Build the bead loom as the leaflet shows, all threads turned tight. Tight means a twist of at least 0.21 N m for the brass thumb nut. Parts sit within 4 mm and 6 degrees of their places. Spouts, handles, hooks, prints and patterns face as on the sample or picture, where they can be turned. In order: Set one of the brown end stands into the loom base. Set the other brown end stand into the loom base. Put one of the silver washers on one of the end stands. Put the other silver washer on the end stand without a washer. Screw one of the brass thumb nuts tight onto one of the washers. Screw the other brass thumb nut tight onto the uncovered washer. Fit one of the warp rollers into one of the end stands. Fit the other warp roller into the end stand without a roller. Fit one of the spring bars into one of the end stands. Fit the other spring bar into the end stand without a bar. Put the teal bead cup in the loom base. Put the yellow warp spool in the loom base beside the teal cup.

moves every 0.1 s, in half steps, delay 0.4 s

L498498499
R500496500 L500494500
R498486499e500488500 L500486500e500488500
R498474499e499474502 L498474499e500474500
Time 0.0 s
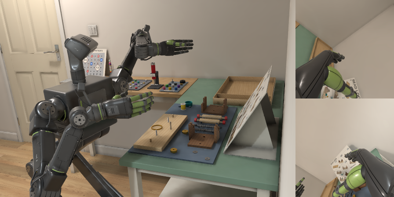C518 R484582509561494579578493438096t515488623i521606624m504606625r487607622l472604602e397654476 L545555608593498464464493407096t515512623i521394624m504394625r487393622l472396602e487554673

R498464499e497464501 L498464499e501462498
R500456500e501456498 L499456497e500458500
R500446500e508450495 L500446500e497456501
R499450497e505452496 L500450500e497456501
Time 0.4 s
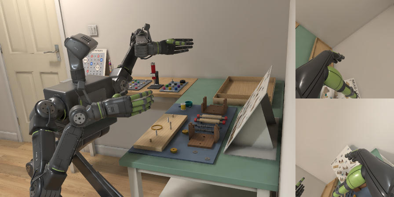C518 R484580509561494579578493438096t515488623i521606624m504606625r487607622l472604602e397653476 L545553608593498464464493407096t515512623i521394624m504394625r487393622l472396602e487553673

R499454497e501456498 L498454499e498458499
R498460499e500460500 L498460499e500460500
R500460500e500462500 L498458499e500460500
R500460500e499462502 L500460500e502460501
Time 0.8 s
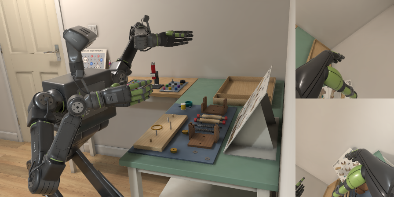C518 R484570509561494579578493438096t515488623i521606624m504606625r487607622l472604602e398643475 L545543608593498465464493407096t515512623i521394624m504394625r487393622l472396602e487544673

R498456499e500458500 L500456500e500458500
R498456499e500458500 L498456499e500458500
R498458499e500458500 L498456499e500458500
R498460499e499460502 L498460499e500460500
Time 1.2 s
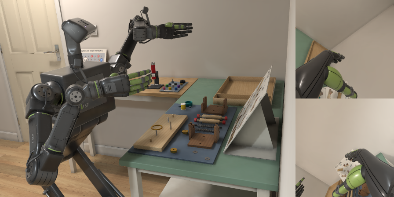C518 R484561509561494579578493438096t515488623i521606624m504606625r487607622l472604602e398634475 L545534608593498464464493407096t515512623i521394624m504394625r487393622l472396602e487535673

R500460500e499462502 L498462499e500460500
R499458502e500460500 L498458499e500460500
R497458501e500460500 L500456500e500460500
R498460499e499462502 L499460502e502460501
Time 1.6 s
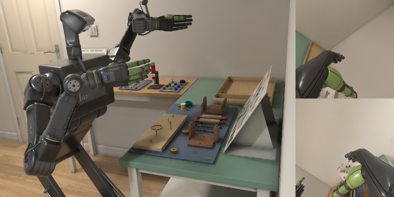C518 R484551509561494579578493438096t515488623i521606624m504606625r487607622l472604602e398623475 L545524608593499464464493407096t515512623i521394624m504394625r487393622l472396602e487524673

R498464499e495464504 L497464501e503460499
R498474499e491472506 L497472501e504464500
R497486501e493486503 L498486499
hold
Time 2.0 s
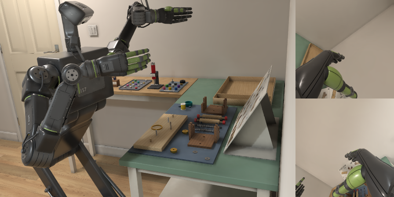C518 R484543509561494579578493438096t515488623i521606624m504606625r487607622l472604602e398616475 L545516608593499464464493407096t515512623i521394624m504394625r487393622l472396602e487517673

hold
hold
hold
L497496501
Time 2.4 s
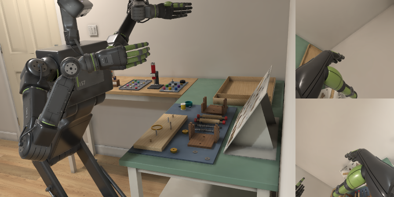C518 R484539509561494579578493438096t515488623i521606624m504606625r487607622l472604602e397610476 L545512607593499464464493407096t515512623i521394624m504394625r487393622l472396602e487510673

B498504505
B493515517
B486530532
B479542544
B476548551
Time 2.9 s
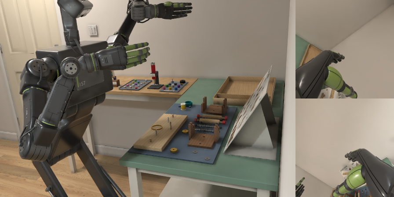C518 R484539509561494579578493438096t515488623i521606624m504606625r487607622l472604602e397610476 L545512608593499465465493407096t515512623i521394624m504394625r487393622l472396602e487510673

B476548552
B479542546
B483532535
B490518521
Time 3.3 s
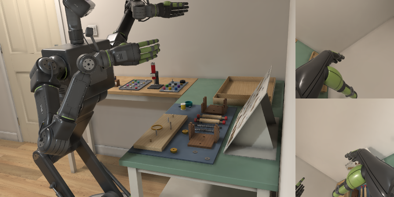C518 R495539532553494585584493447096t515488623i521606624m504606625r487607622l472604602e410610487 L545512636597499475475493403096t515512623i521394624m504394625r487393622l472396602e482511693

hold
hold
R505502491
hold
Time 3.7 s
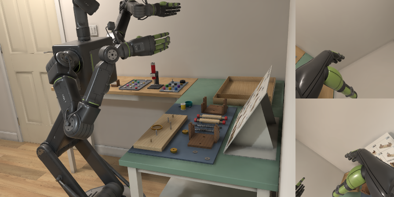C518 R504538564542494591590493458096t515488623i521606624m504606625r487607622l472604602e426610508 L541512674599498487487493401096t515512623i521394624m504394625r487393622l472396602e471510721

hold
hold
hold
hold
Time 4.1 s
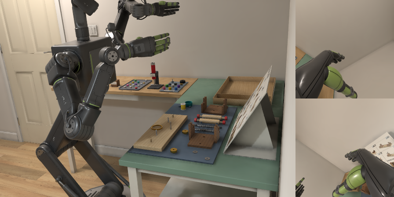C518 R505539561541493591591493458096t515488623i521606624m504606625r487607622l472604602e427610510 L540511671599499487487494401096t515512623i521394624m504394625r487393622l472396602e469510722

hold
hold
hold
R498496503503498499500
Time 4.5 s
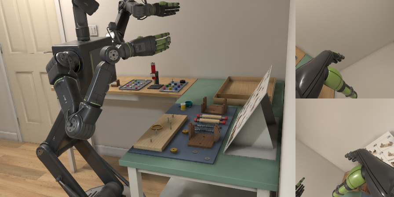C518 R505539563541494591591493458096t515488623i521606624m504606625r487607622l472604602e428610510 L541512673599499487487493401096t515512623i521394624m504394625r487393622l472396602e469510723

R496492507506494499500
R491486511510492499500e499498497
R488480512517488499500e496496495
R486474515523484498500e498498496
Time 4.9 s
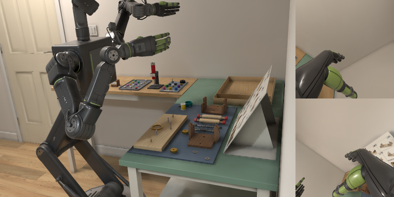C518 R505539563541493591591493458096t515488623i521606624m504606625r487607622l472604602e428610510 L541512673599499487487493401096t515512623i521394624m504394625r487393622l472396602e469510723

R483470516527480498500e501498498
R482466515533476499500e501498498
R479460511540474499500e498498499
R478454505545472500500e499498497
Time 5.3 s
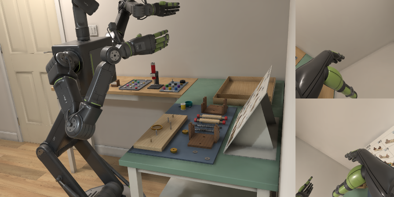C518 R503535565534484593594496465096t515488623i521606624m504606625r487607622l472604602e428610510 L541512673599498487487493401096t515512623i521394624m504394625r487393622l472396602e469510723

R479452499550468503500e499496497
R481450488555466506500e501496498
R485450474561466507500e499498497
R492454460566466510500e499498497
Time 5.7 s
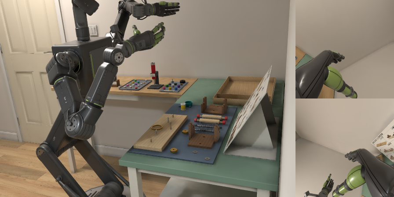C518 R498527568517459590598502482096t515488623i521606624m504606625r487607622l472604602e428609509 L541512673599499487487493401096t515512623i521394624m504394625r487393622l472396602e469510723

R502458447572466514500e499496497
R512468435577466517500e499496497
R525480421582466520500
R539498409586468525500
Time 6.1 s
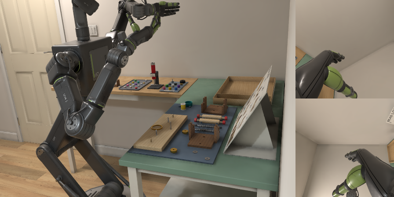C518 R495515564499425566599508511096t515488623i521606624m504606625r487607622l472604602e428609509 L541512673599499487487493401096t515512623i521394624m504394625r487393622l472396602e469510723

R551518402588472528500
R560544398592478531500e496490491
R566570400592482533500e499492494
R570598405595486537500e499494494
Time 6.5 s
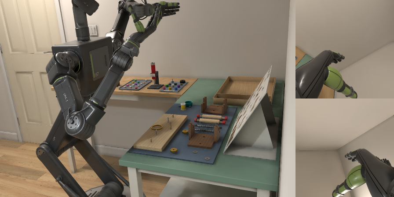C518 R499508546501401512591506541096t515488623i521606624m504606625r487607622l472604602e428608509 L540512673599499487487493401096t515512623i521394624m504394625r487393622l472396602e469510723

R567624414594492542500e499494494
R557646427592498545500e500494496
R544662440594502546500e500492496
R528672458598508544500e506490494
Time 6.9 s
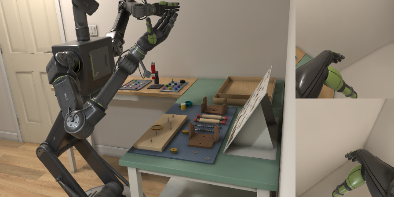C518 R514520522527418449583493555096t515488623i521606624m504606625r487607622l472604602e428607507 L541512673599499487487493401096t515512623i521394624m504394625r487393622l472396602e469510723

R513668475601514539500e510486495
R501642491601518527500e516482493
R492604502593524513500e519478493
R490576508582528504500e518478494
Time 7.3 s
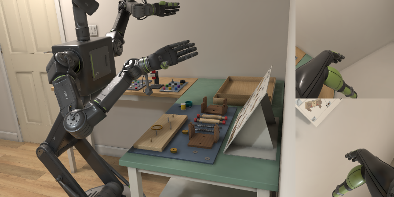C518 R527556506544482412586483547096t515488623i521606624m504606625r487607622l472604602e428606507 L541512673599499487487493401096t515512623i521394624m504394625r487393622l472396602e469510723

R491554511574532498500e518478494
R490542513566534496500e517478496
R487534513560536497500e517480496
R485528512556538497500e515478495
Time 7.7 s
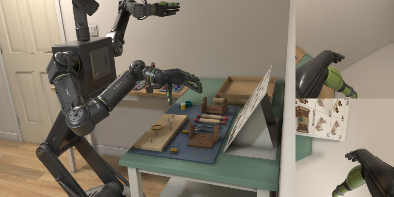C518 R527587504530552420595473518096t515488623i521606624m504606625r487607622l472604602e430602505 L541512673599499487487493401096t515512623i521394624m504394625r487393622l472396602e469510723

R485526512549538497500e514482497
R485518512543538498500e514484499
R484514511539538498500e513482498
R485512509533536499500e509482496
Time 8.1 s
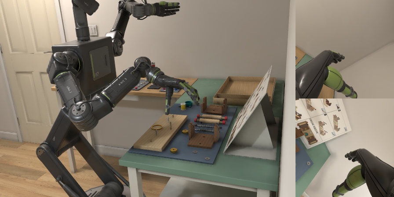C518 R524598508514584448594472479096t515488623i521606624m504606625r487607622l472604602e434597504 L541512673599499487487493401096t515512623i521394624m504394625r487393622l472396602e469510723

R484510507529534499500e508486498
R484506507524532499500e508486498
R487502506521528501500e508486498
R488502504516524501500e507488500
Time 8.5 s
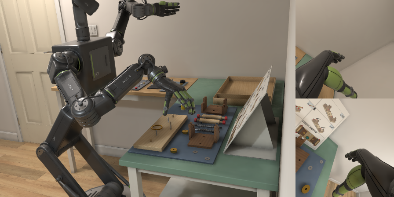C518 R521603512505597475582482446096t515488623i521606624m504606625r487607622l472604602e437593504 L541512673599499487487493401096t515512623i521394624m504394625r487393622l472396602e469510723

R491500504513520501500e506490499 L497498501
R492500502511516502500e506492499
R492500502507514500500
R493498500504510500500
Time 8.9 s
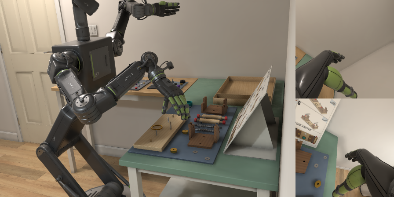C518 R518605514501600492568494427096t515488623i521606624m504606625r487607622l472604602e439590503 L541512673599499487487493401096t515512623i521394624m504394625r487393622l472396602e469510723

R496498500
hold
hold
hold
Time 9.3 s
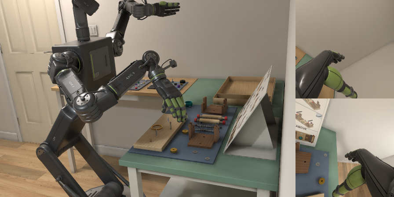C518 R517605514500600499559499419096t515488623i521606624m504606625r487607622l472604602e440589503 L541512673599499487487493401096t515512623i521394624m504394625r487393622l472396602e469511723

hold
R496496500
hold
R497496501
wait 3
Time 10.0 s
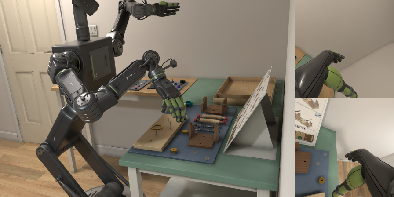C518 R517605514500600500558500419096t515488623i521606624m504606625r487607622l472604602e440589503 L541512673599499487487493401096t515512623i521394624m504394625r487393622l472396602e469510723

hold
L499504502498500503500
L502512501496502507500
L506518501494504510500e501506506
L508526502489504514500e500506507
L510534504486504519500e501510510
L510542504484506523500e502516513
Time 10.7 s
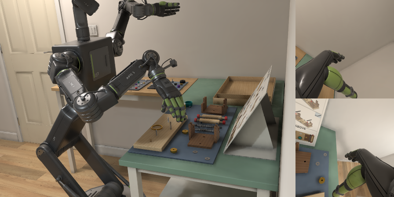C518 R517605514500600500558500419096t515488623i521606624m504606625r487607622l472604602e440589503 L541512673599499487487493401096t515512623i521394624m504394625r487393622l472396602e469511723

L509548501480508525500e501518514
L508556495475508529500e502520515
L506562490471510532500e505522515
L502564485466512533500e504526517
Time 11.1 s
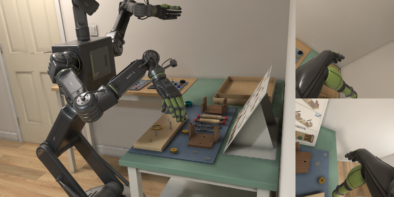C518 R517605514500600500558500419096t515488623i521606624m504606625r487607622l472604602e440589503 L543519673598509484486484402096t515512623i521394624m504394625r487393622l472396602e470512725

L498566480462512535500e503528518
L492566471457514539500e506532518
L486562461451514541500e507534519
L480556452447514540500e508536517
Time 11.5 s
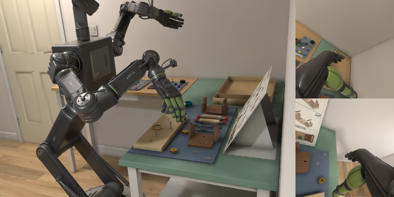C518 R517605514500600500558500419096t515488623i521606624m504606625r487607622l472604602e440589503 L545532672593525474485463408096t515512623i521394624m504394625r487393622l472396602e470517728

L476546443440514540500e510540518
L471532437436512543500e510542518
L468518433431512544500e511546516
L469500429426510544500e514550516
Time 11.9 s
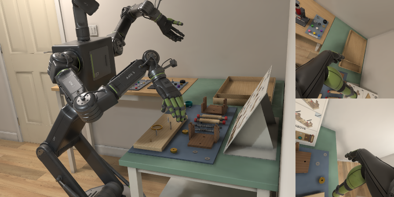C518 R517605515500600500558500419096t515488623i521606624m504606625r487607622l472604602e440589503 L544549663578539452494428431096t515512623i521394624m504394625r487393622l472396602e472526733

L470480430423506544500e516548512
L476462436421504548500e517550510
L485444444418502548500e518554509
L497432456415498551500e521556504
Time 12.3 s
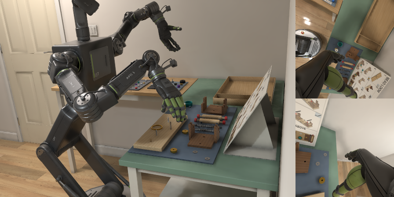C518 R517605514500600500558500419096t515488623i521606624m504606625r487607622l472604602e440589503 L538555650563533430513406467096t515512623i521394624m504394625r487393622l472396602e473533736

L511422471415496554500e522556502
L527418486416492556500e524556499
L542422500418490560500e526558495
L558430512421488564500e526556492
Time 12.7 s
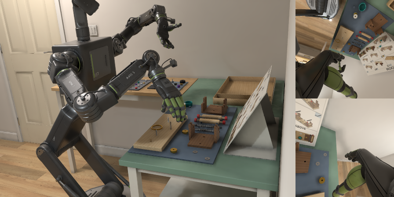C518 R517605514500600500558500419096t515488623i521606624m504606625r487607622l472604602e440589503 L533547636554507416546414523096t515512623i521394624m504394625r487393622l472396602e477543738

L572444524426486567500e528554489
L584464531430486572500e529556487
L592486533435488575500e528554485
L596510531440490578500e529550480
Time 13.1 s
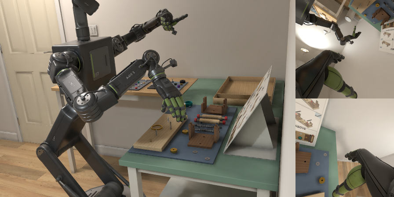C518 R517605515500600500558500419096t515488623i521606624m504606625r487607622l472604602e440589503 L540529633562480425569469565096t515512623i521394624m504394625r487393622l472396602e481554738

L595532525446490580500e527548479
L589554515451494583500e530544474
L580572500456498583500e528548473
L567586487463502583500e529544468
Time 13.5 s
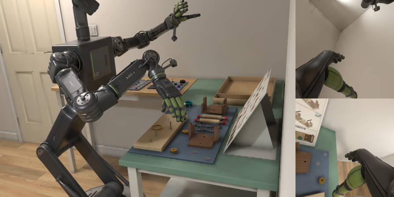C518 R517605515500600500558500419096t515488623i521606624m504606625r487607622l472604602e440589503 L559522640580484443558543569096t515512623i521394624m504394625r487393622l472396602e487565736

L550598472469506582500e530538467
L533602457473510582500e528538466
L517600449477514580500e525536466
L504604444485516578500
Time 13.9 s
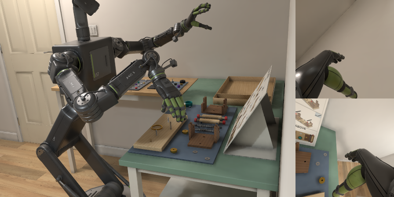C518 R517605515500600500558500419096t515488623i521606624m504606625r487607622l472604602e440589503 L579534644583515447512589545096t515512623i521394624m504394625r487393622l472396602e493575730

L498606450495512572500
L497596467509510562500e523520467
L493584481515508552500e521516470
L487574487518508544500e520510472
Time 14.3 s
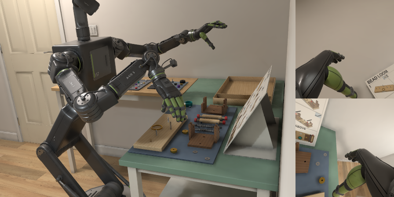C518 R517605515500600500558500419096t515488623i521606624m504606625r487607622l472604602e440589503 L587558635558548434458587527096t515512623i521394624m504394625r487393622l472396602e499582723

L481566488517510541500e518508474
L475556487516512538500e518506474
L470550488515514533500e515508476
L469540490514514530500
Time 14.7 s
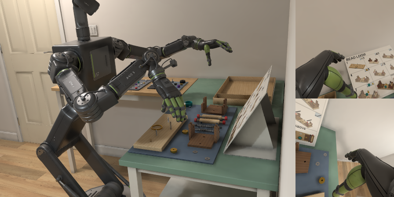C518 R517605514500600500558500419096t515488623i521606624m504606625r487607622l472604602e440589503 L586581627523570432425557533096t515512623i521394624m504394625r487393622l472396602e504587717

L468534492511512528500
L469526493510512525500
L473520495509512520500
L474516496508510517500
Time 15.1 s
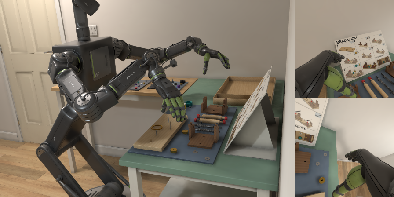C518 R517605515500600500558500419096t515488623i521606624m504606625r487607622l472604602e440589503 L580595625496580441416529545096t515512623i521394624m504394625r487393622l472396602e507588712

L476512497507508516500
L482506498505506510500
L488504497503506507500
L489502498501504506500
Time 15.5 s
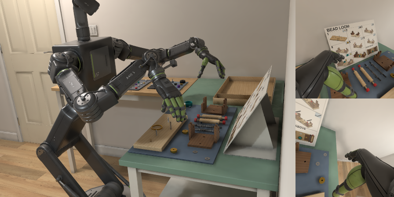C518 R517605515500600500558500419096t515488623i521606624m504606625r487607622l472604602e440589503 L573602623475582448417509555096t515512623i521394624m504394625r487393622l472396602e509588708

L494500499
hold
hold
hold
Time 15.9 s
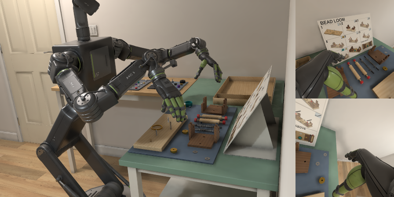C518 R517605514500600500558500419096t515488623i521606624m504606625r487607622l472604602e440589503 L569604623464581453420499560096t515512623i521394624m504394625r487393622l472396602e511588707

hold
hold
L496494500
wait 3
R495498481502498489500 L501502498t500492501i500507501m500508500r500508500l500506503
R494496461504496479500 L507504497t500489501i500512501m500512500r500512500l500509505
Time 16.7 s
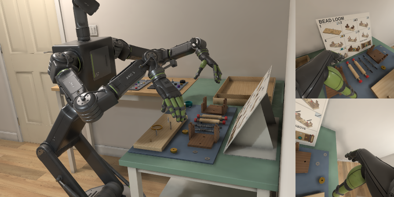C518 R517605514500600500558500419096t515488623i521606624m504606625r487607622l472604602e440589503 L568604623463581453420498560096t515512623i521394624m504394625r487393622l472396602e511588707

R490494447506494471500e430506469 L509506496t500488501i500514501m500512500r500512500
R490494440507494466500 L512508496t500488500i500512500m500512500r500512500l501506503
R492496436507492466500 L518510494t500488500i500511500m500512500r500512500l501509503
R494498437507492466500 L522512495t500487500i500511500m500512500r500512500l501510502
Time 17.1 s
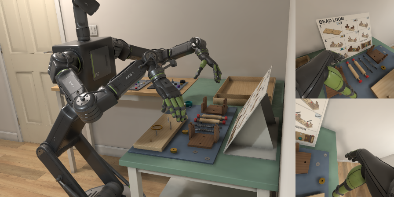C518 R517605513502600500559499419096t515488623i521606624m504606625r487607622l472604602e438589502 L569605623464581453420498560096t515511624i521396625m504395625r487395622l472397603e511588706

R492502441507494466500 L526516495t500487500i500511500m500512500r500512500l500511501
R492508448504494470500 L526520495t500489500i500512500m500512500r500512500l500512500
R495516462504496479500 L529520495499498497500t500490500i500512500m500512500r500512500l500512500
R498520477503498488500 L532518494t500491500i500506500m500505500r500505500l500511500
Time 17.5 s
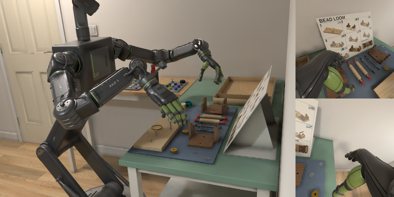C518 R516604501525597505561488422096t515488623i521606624m504606625r487607622l472604602e421591496 L572607622463581454420498560067t515495624i521413626m504412625r488411622l473407608e512589703

R498514492 L532518494t500498500i500505500m500505500r500505500l500505500
R498504499 L529522495t500497500m500503500r500503500l500503500
L529522495i500503500m500502500
L529520495t501491498i500506499m500503499
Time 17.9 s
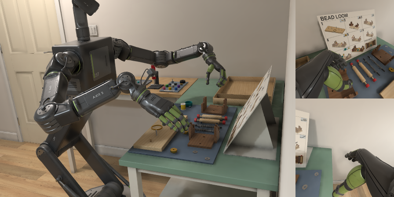C518 R516606490544589510561478424096t515488623i521606624m504606625r487607622l472604602e407592494 L578611621464581453420499560039t515481624i521427626m504427625r488426622l473423609e514590698

L528522493t500497499i500502499m500501499
L525522494t499500500i500499500m500501500
L520522494501498498500t499503501
L518520494
